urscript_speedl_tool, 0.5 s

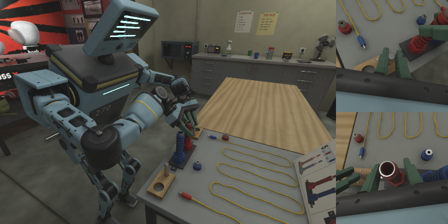R 102 388 597, 70 70 -15, -22 0 -98, 48. L 135 414 698, 32 65 -69, -91 1 -42, 15. Base. Camera 497, 0 45 89, 100 -1 0

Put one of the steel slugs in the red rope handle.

speedl(in_tool([0.023, 0.054, -0.184, 0.10, 0.02, -0.10]), a=5) # right
rq_move(143) # right
speedl(in_tool([0.180, 0.040, -0.085, 0.07, 0.00, -0.07]), a=5) # left
rq_move(255) # left
set_base([0.000, 0.000, 0.000])
